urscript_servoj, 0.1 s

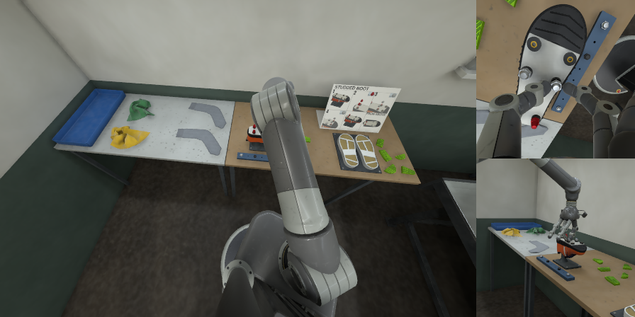R joints -49 56 -36 81 19 64 126, 638 287 180, 0 0 -100, -77 -64 0, 18, tips 0 -19 175, 30 128 154, 0 22 176, -30 126 155. Torso joints 881. Camera 0 187 934, 44 23 -87, 45 -89 0
servoj([-0.8534, 0.9769, -0.6268, 1.4130, 0.3340, 1.1221, 2.2072])
rq_move(224)
set_thumb([0.000, -0.019, 0.175])
set_index([0.030, 0.128, 0.154])
set_middle([0.000, 0.022, 0.176])
set_ring([-0.030, 0.126, 0.155])
set_torso([0.881])

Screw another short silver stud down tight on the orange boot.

servoj([-0.8539, 0.9775, -0.6269, 1.4140, 0.3326, 1.1233, 2.2067])
rq_move(214)
set_thumb([0.000, -0.024, 0.173])
set_index([0.030, 0.129, 0.153])
set_middle([0.000, 0.025, 0.176])
